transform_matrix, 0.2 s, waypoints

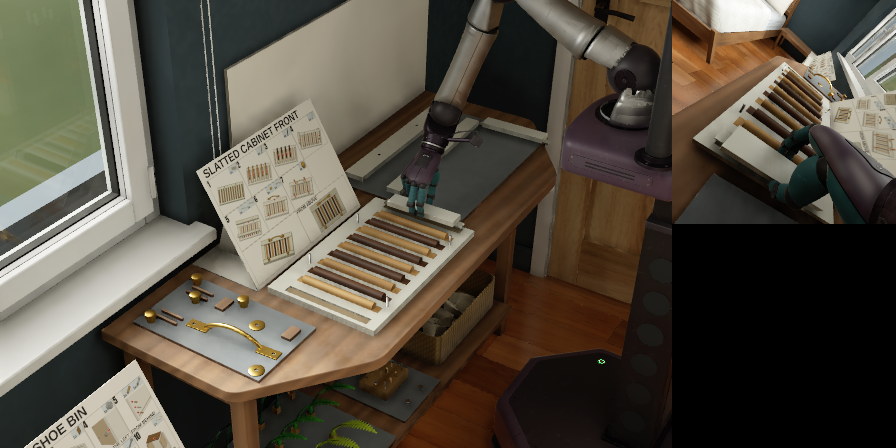R 471 158 49, -1 2 -100, -1 100 2, 36, tips 15 22 124, 23 72 126, 7 72 125, -10 43 56, -22 42 51. Base. Camera -543 1997 1382, 48 -69 -55, -83 -56 -1
matrix: -1.000 -0.010 -0.006 0.471 -0.010 1.000 0.019 0.158 0.006 0.019 -1.000 0.049; gripper: 0.036; thumb: 0.015 0.022 0.124; index: 0.023 0.072 0.126; middle: 0.007 0.072 0.125; ring: -0.010 0.043 0.056; little: -0.022 0.042 0.051
base: 0.000 0.000 0.000

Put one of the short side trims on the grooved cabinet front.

matrix: -1.000 -0.010 0.000 0.472 -0.010 1.000 0.023 0.159 -0.001 0.023 -1.000 0.046; gripper: 0.021; thumb: 0.016 0.033 0.122; index: 0.023 0.066 0.124; middle: 0.006 0.067 0.124; little: -0.021 0.042 0.051
